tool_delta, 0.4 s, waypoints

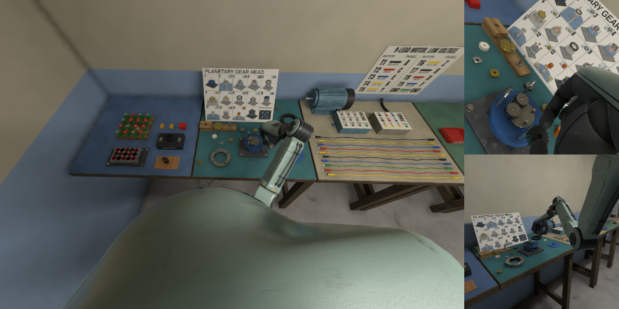R 169 701 488, 0 100 3, -40 -3 92, 9, tips 23 36 129, 25 73 131, 8 54 76, -13 52 68. Base. Camera 1712, 0 86 51, 100 0 0

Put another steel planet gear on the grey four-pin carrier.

R503556504499501467491t500509496i501491495m500500500r500499500
